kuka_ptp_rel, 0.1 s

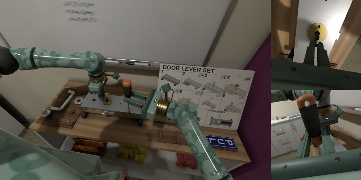R joints 15 43 -10 123 133 -57 -49, 436 -129 223, 25 97 -1, 97 -25 3, 27. L joints 101 14 -99 86 120 -97 12, 515 28 109, -1 0 -100, -100 -2 1, 8. Torso joints 254. Base. Camera 105 -202 584, 72 10 -69, 15 -99 1

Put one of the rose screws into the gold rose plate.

R: GRIP(0.5)
L: PTP_REL {A1 -0.02, A2 -0.24, A3 -0.19, A4 0.23, A5 -0.85, A6 0.19, A7 0.27}
L: GRIP(0.0)
